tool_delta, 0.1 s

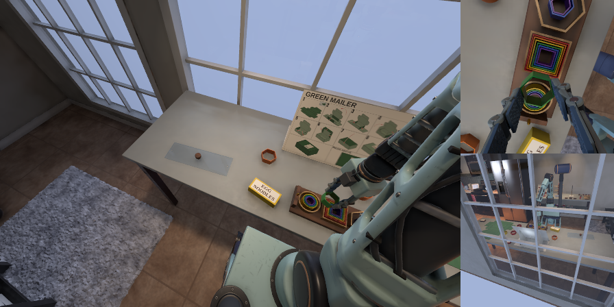R 372 580 216, -1 100 0, 8 0 -100, 49. Base. Camera 710, 0 82 57, 100 0 0

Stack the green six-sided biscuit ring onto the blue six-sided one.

R500500500500500500490 B498469500
